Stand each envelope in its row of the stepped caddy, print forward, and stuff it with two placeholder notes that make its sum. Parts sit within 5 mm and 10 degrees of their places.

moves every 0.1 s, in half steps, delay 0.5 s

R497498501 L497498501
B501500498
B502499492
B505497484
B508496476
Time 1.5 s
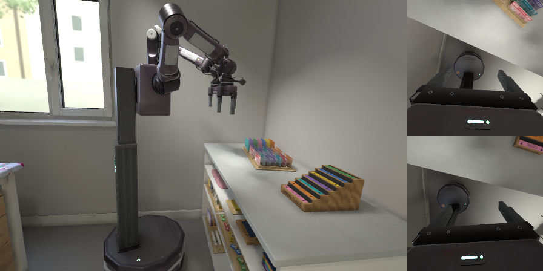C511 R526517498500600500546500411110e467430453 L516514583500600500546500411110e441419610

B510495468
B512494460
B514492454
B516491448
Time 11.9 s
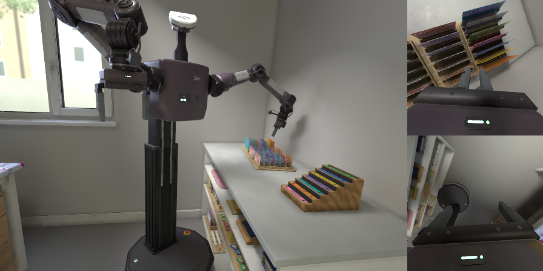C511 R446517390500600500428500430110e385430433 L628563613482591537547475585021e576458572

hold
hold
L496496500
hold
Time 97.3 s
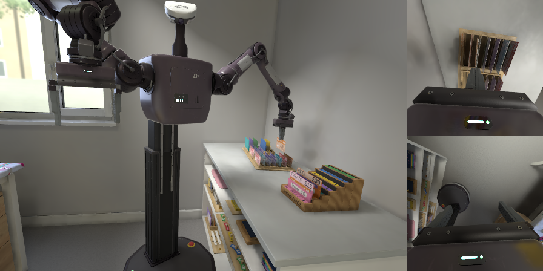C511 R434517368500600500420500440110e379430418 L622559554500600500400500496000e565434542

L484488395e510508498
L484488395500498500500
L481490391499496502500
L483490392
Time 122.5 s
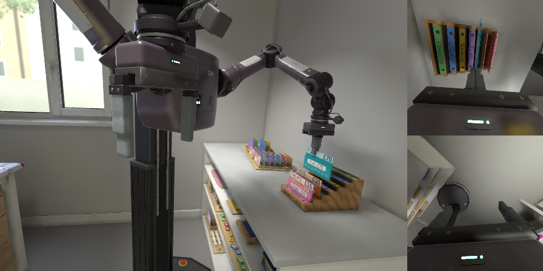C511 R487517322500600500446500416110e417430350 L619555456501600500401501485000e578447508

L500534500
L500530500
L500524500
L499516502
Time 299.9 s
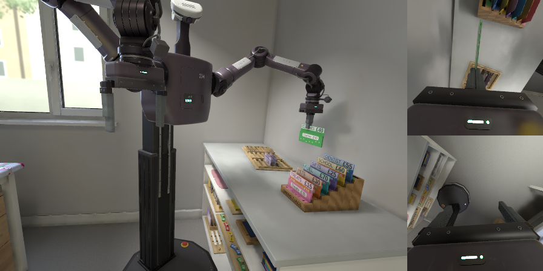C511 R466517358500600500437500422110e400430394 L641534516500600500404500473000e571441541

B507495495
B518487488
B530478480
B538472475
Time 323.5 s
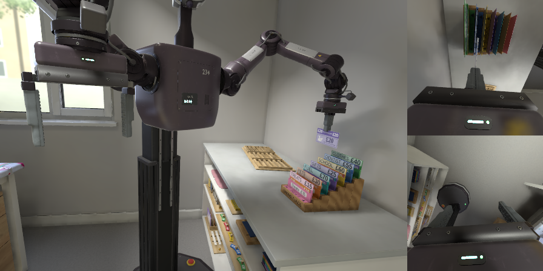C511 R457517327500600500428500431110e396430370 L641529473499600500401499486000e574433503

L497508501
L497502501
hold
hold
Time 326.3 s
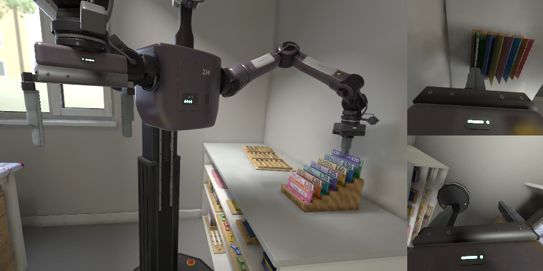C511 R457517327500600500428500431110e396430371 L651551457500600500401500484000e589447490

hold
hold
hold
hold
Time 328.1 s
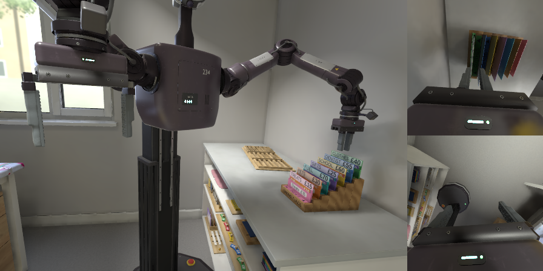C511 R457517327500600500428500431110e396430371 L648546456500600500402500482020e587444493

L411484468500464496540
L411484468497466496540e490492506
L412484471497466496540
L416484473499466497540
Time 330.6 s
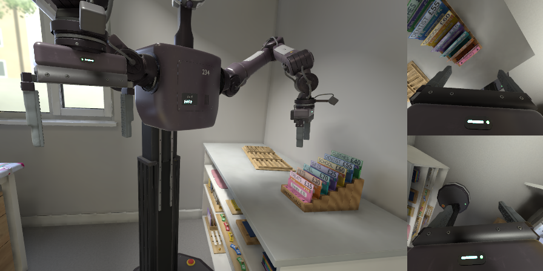C511 R457517327500600500428500431110e396430371 L596537436511599502441508419110e579439503

L552520494494534499460
L552520494494534499460
L552520494492534498460
L550520493492532498460
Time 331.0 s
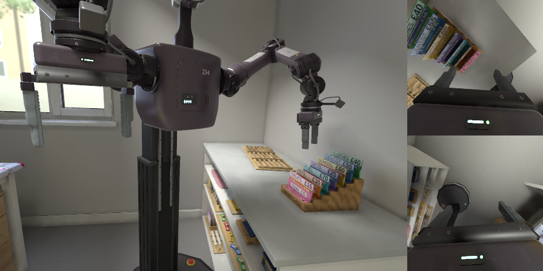C511 R457517327500600500428500431110e396430371 L603540435510599497429505430083e581441504

L547518494494532499471
L545516495494532499500
L536516495494530499500
L524518496494524499500
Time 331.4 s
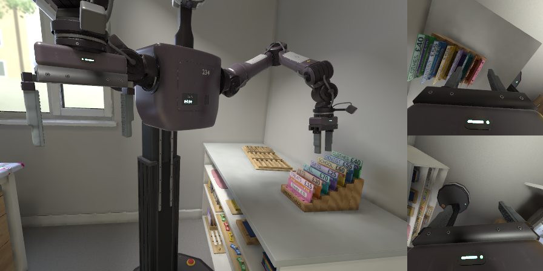C511 R457517327500600500428500431110e396430371 L615545433508599489413502450053e583445504

L519528498496512498500
L515538501
L509534500
L500522500
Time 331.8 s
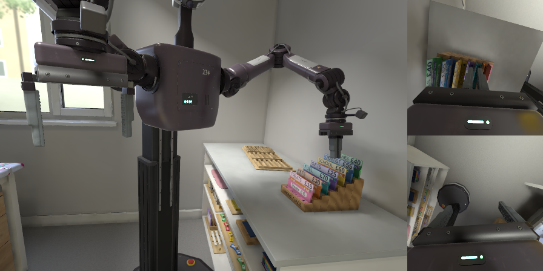C511 R457517327500600500428500431110e396430371 L627549432505598482404500473009e585447501

L497508501
hold
hold
hold
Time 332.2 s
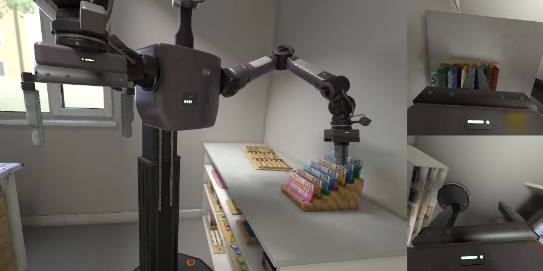C511 R457517327500600500428500431110e396430371 L632556431503598480401500484009e588450498

hold
hold
hold
hold
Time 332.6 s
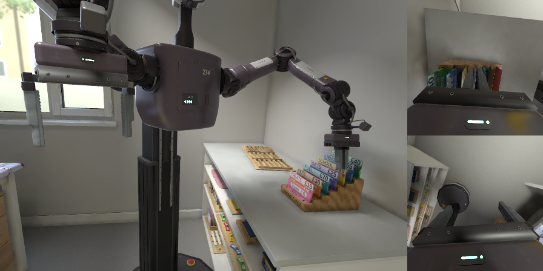C511 R457517327500600500428500431110e396430371 L632559431503598479401500484009e589451497

hold
L497506501
L498516499500502500500
L498530499
L498540499
L497542501
L499536502
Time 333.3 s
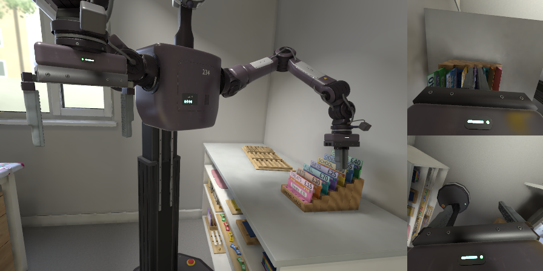C511 R457517327500600500428500431110e396430371 L632559431503598479401500484009e589451497

L497524501
L497514501
L502506501
L505502503
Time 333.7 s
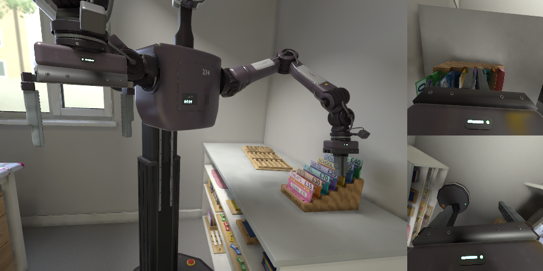C511 R457517327500600500428500431110e396430371 L632568430503598480401500485009e591455494

L505500504
L502500505
L499498506
L497498510
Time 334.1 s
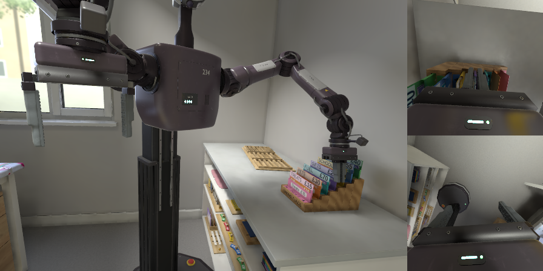C511 R457517327500600500428500431110e396430371 L632572430503598479401500485009e592457493

L496498509
L497498507
L498498508
L497498507
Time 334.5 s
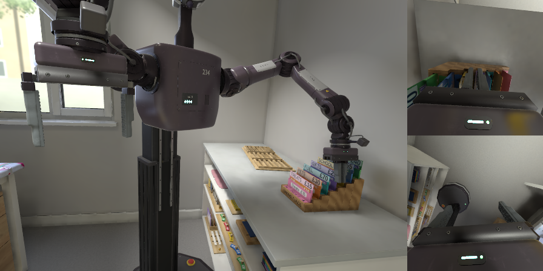C511 R457517327500600500428500431110e396430371 L633572431503598479401500485009e593457493

L493496501
L492492498
L494484499
L496474500
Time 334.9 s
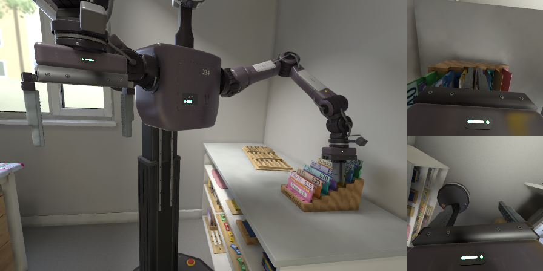C511 R457517327500600500428500431110e396430371 L633572432503598479401500485009e592457494

L497452501
L499432502
L502424501e482464509
L506426501
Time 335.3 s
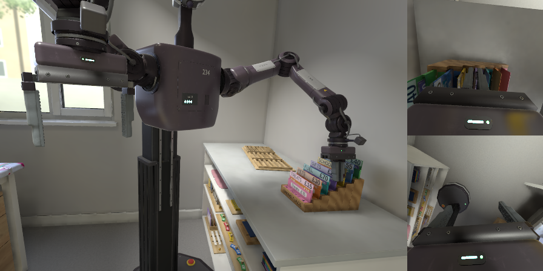C511 R457517327500600500428500431110e396430371 L632571433503598479401500485009e592457495

L516444499
L526470497
L531500500
L529520499
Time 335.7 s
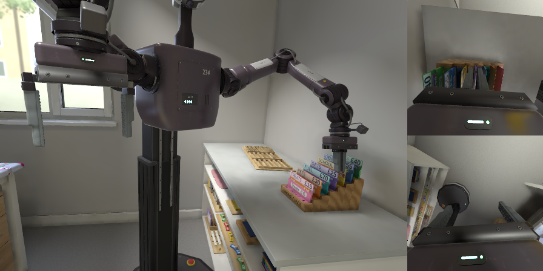C511 R457517327500600500428500431110e396430371 L632560433503598479401500485009e589453498

L518524500
L504518500
hold
L496500503
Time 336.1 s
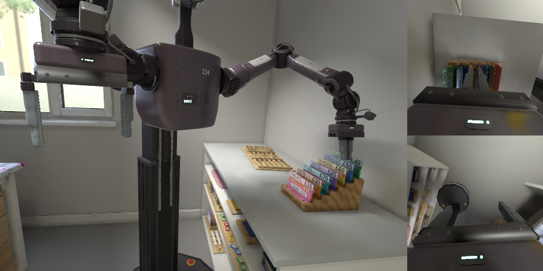C511 R457517327500600500428500431110e396430370 L637550432503598479401500485009e588448497

hold
hold
L500498500
hold
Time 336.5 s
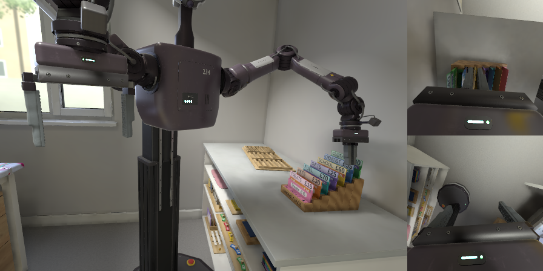C511 R457517327500600500428500431110e396430371 L640555432503598480401500485009e589450494

hold
hold
hold
L497506501
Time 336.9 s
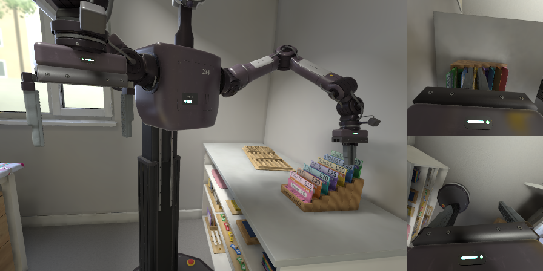C511 R457517327500600500428500431110e396430371 L640555432503598479401500485009e589450495

L497516501
L498530499
L498540499500498500500
L497542501
L497536501
L497526501
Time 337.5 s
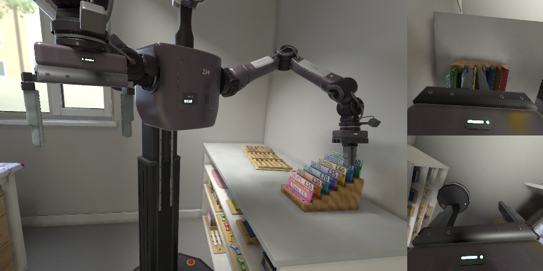C511 R457517327500600500428500431110e396430371 L640556432503598479401500485009e589450494

L499514502
L501506503
L504502502
L505500504
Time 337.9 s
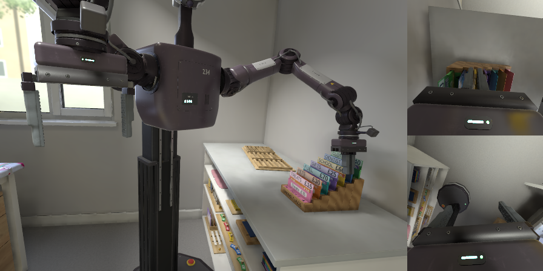C511 R457517327500600500428500431110e396430371 L640565432503598480401500484009e592454492

hold
L499498506
L498498508
L497498510
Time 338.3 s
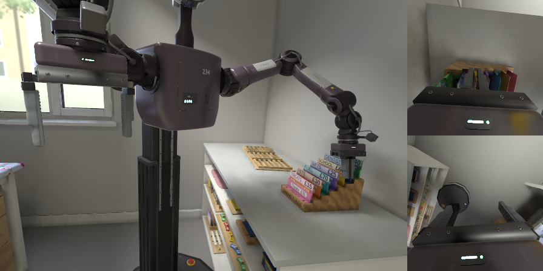C511 R457517327500600500428500431110e396430371 L640568432503598479401500484009e593456491

L496498509
L497498507
L497498507
L492496503
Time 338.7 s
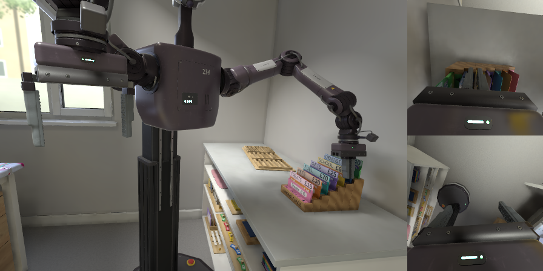C511 R457517327500600500428500431110e396430371 L641568433503598479401500484009e593456491

L490492497
L492484498
L496470500
L497446501
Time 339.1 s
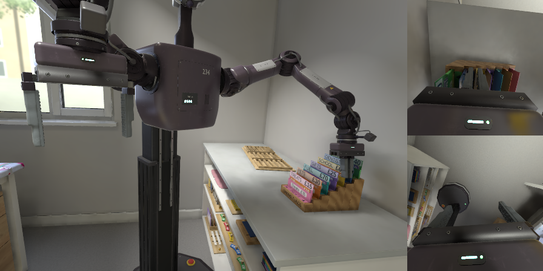C511 R457517327500600500428500431110e396430371 L641568434503598479401500484009e592456493

L498424504
L498418508
L498426514
L500452529508500502500
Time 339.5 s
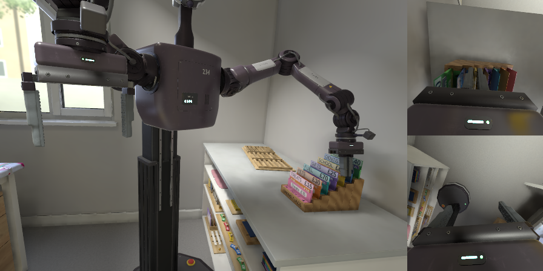C511 R457517327500600500428500431110e396430371 L639566434503598479401500484009e592455494

L501476545516500503500
L502492570522500504500
L502498592525500503500e490476484
L502498606529500505500
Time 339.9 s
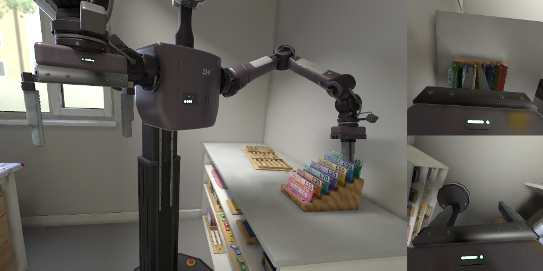C511 R457517327500600500428500431110e396430371 L639550435504598479401500484009e588449498

L501498609530500506500
L502500597530500503500
L502502579525500503500
L502510561519500502500
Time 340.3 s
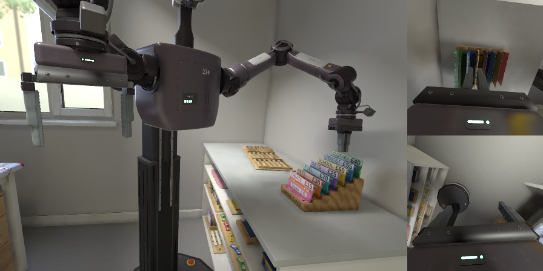C511 R457517327500600500428500431110e396430370 L640546447501600492401500484009e585444498

L501520545511500501500
L499522524
L497520510
L496512503
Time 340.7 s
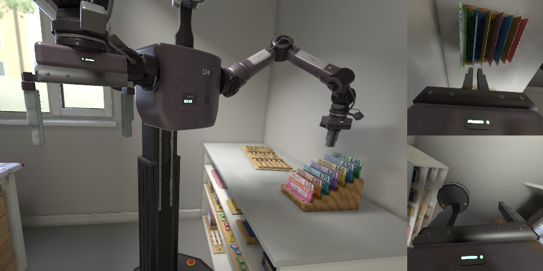C511 R457517327500600500428500431110e396430371 L641546469498599513401500484009e584440494

hold
hold
hold
hold
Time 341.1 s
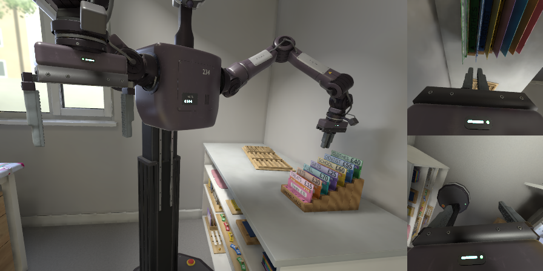C511 R457517327500600500428500431110e396430371 L641550477497598520401500484009e585441493

hold
hold
L496496500
hold
L497498501
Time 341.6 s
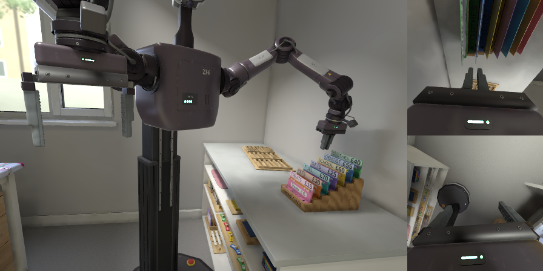C511 R457517327500600500428500431110e396430371 L641551477497598520401500484009e585442493

hold
hold
hold
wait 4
L497506501
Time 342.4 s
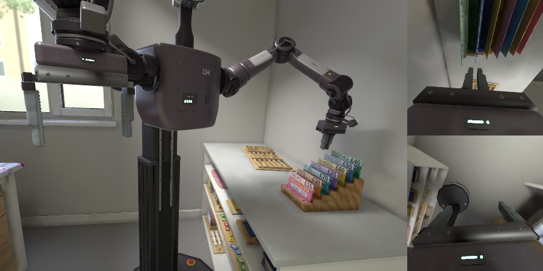C511 R457517327500600500428500431110e396430371 L641551477497598520401500484009e585442493

L498516504502502501500
L498530504
L498540504
L496542503
L497536501
L497524501
L499514502
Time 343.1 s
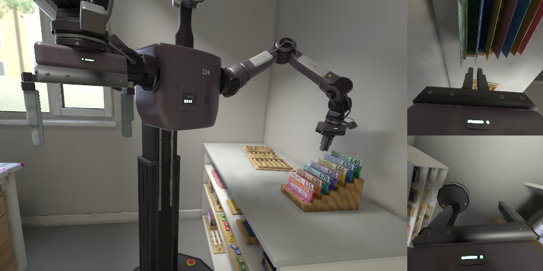C511 R457517327500600500428500431110e396430371 L641555477496598521401500485009e587444492

L502506501
L504502502
L504500500
L503498499
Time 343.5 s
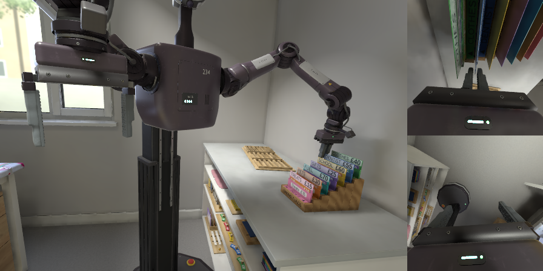C511 R457517327500600500428500431110e396430371 L641563477496598521401499485009e589448492

L499498497
L498498495
L499498493
L499498493
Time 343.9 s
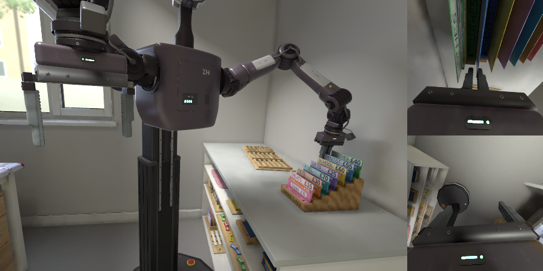C511 R457517327500600500428500431110e396430371 L642564477496598521401499485009e590449491

L499498493
L498498495
L494496499
L488492503
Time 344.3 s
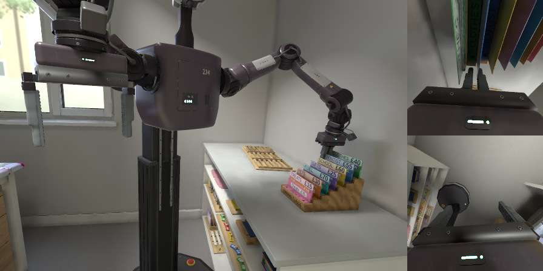C511 R457517327500600500428500431110e396430371 L642564476496598521401500485009e590449490

L490484502
L495472502
L497454501
L496442500
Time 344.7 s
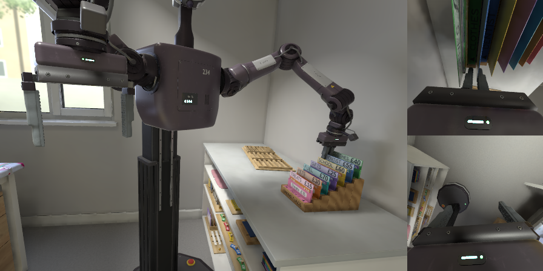C511 R457517327500600500428500431110e396430371 L642564475496598521401500485009e590449489

L486448491499496497500
L476460482497492496500
L459470469495482496500e482480514
L446476456493472492540
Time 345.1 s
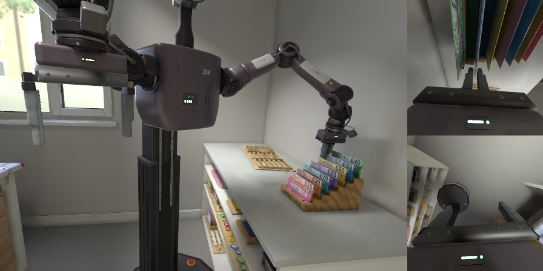C511 R457517327500600500428500431110e396430371 L641558475496598521401500485009e588446491

L436478449491468491540
L430480446491466491540
L429480444491466491540
L429480444491468491540
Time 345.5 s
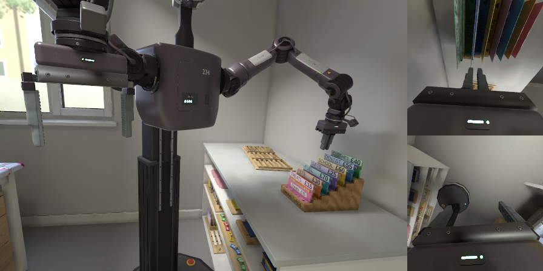C511 R457517327500600500428500431110e396430371 L637549472497598519402501480009e585442494

L429480444490468493540
L429480444490466493540
L431480445491466491540
L434480448491468491540e497488488
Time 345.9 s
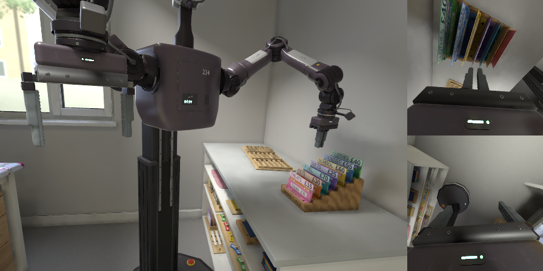C511 R457517327500600500428500431110e396430371 L624545460501599512410506456013e581439501

L442482454492472494540
L452486461494476495535
L467490475495484497500
L480494486496492498500
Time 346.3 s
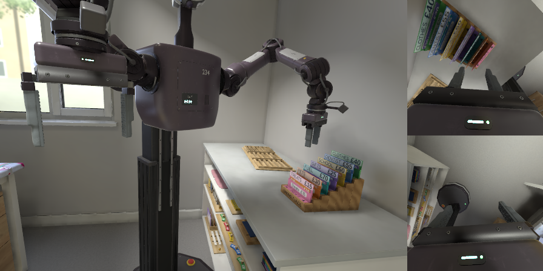C511 R457517327500600500428500431110e396430371 L609541447505600506424508435053e579440506

L491496496498496499500
hold
hold
L499500502
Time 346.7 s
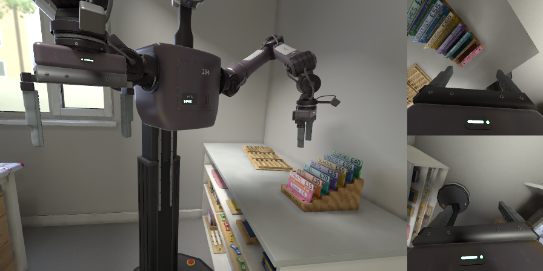C511 R457517327500600500428500431110e396430370 L597537437510599503439508421109e578437503

L502500501500500500460
L511500501498504499460
L526500501497510501460
L551500500496520500500
L573502500494528499500
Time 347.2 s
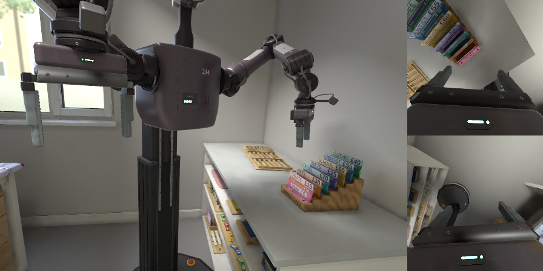C511 R457517327500600500428500431110e396430370 L595537436511599502441508419110e578437502

L587504500494532499460
L592504498494534499460
L592502498492536498460
L592502498492536498460
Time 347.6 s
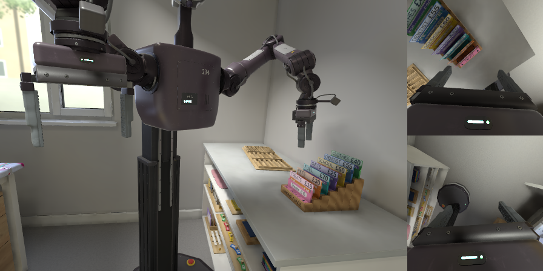C511 R457517327500600500428500431110e396430370 L600537436510599500437506423106e579438503

L592502498492536498460
L591502500492534498460
L587502500494532499463
L579502498494532499500
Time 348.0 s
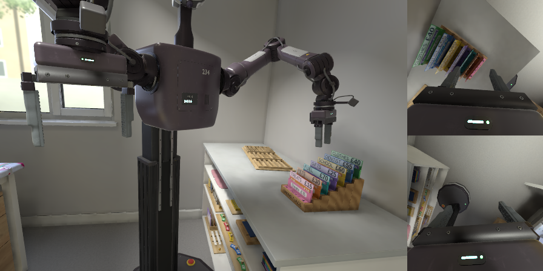C511 R457517327500600500428500431110e396430370 L619538435509599493420503441070e581440502

L562502496494530499500
L545506499495524497500
L533520500496514498500
L524532501
